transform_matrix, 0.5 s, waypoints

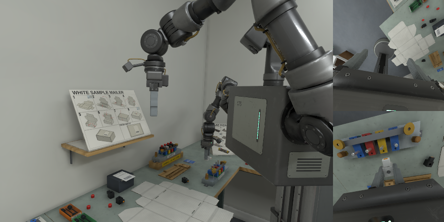R 69 -631 134, 0 0 -100, 61 79 0, 24. L 456 9 531, 0 0 -100, 0 -100 0, 110. Camera 467 640 605, -8 -99 -12, -100 8 3
right matrix: -0.793 0.609 0.002 0.069 0.609 0.793 0.000 -0.631 -0.001 0.001 -1.000 0.134; gripper: 0.024
left matrix: 1.000 0.001 -0.001 0.456 0.001 -1.000 0.001 0.009 -0.001 -0.001 -1.000 0.531; gripper: 0.110

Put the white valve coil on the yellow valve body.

right matrix: -0.769 0.640 -0.002 0.026 0.640 0.769 0.005 -0.608 0.005 0.003 -1.000 0.127; gripper: 0.018
left matrix: 1.000 0.002 -0.001 0.457 0.002 -1.000 0.001 0.009 -0.001 -0.001 -1.000 0.531
